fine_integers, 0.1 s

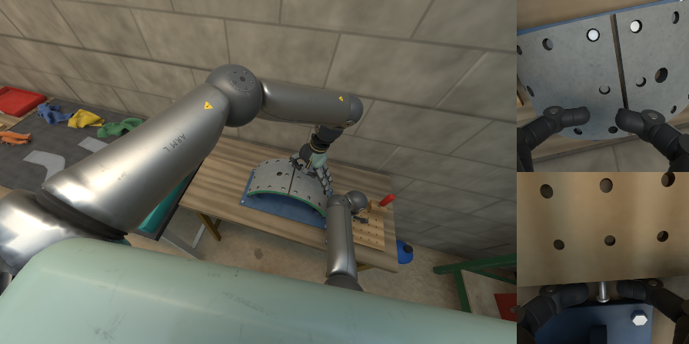R 469 -281 801, 1 -1 -100, -99 14 -1, 23, tips 0 -21 129, 23 102 129, 0 20 131, -23 103 129. L 549 -88 1051, 0 11 -99, 39 92 11, 22, tips 0 20 129, 23 -103 129, 0 -19 131, -23 -100 131. Base. Head 10 56. Camera 126 10 1647, 55 10 -83, 17 -98 0
46860,-28134,80102,-20622,23688,-203,2317,0,-2131,12879,2303,10228,12923,0,1956,13065,-2303,10267,12910,54923,-8824,105100,-6178,-30557,-1769,2156,0,2029,12898,2303,-10253,12930,0,-1897,13072,-2303,-10029,13127,0,0,0,1735,9772

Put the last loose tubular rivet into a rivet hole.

46868,-28113,80114,-20623,23685,-209,1535,0,-1681,12879,2303,10219,12937,0,1506,13065,-2303,10275,12953,54926,-8807,105096,-6178,-30557,-1767,2133,0,2048,12885,2303,-10176,12970,0,-1885,13080,-2303,-10299,12863,5,-6,-1,1735,9772
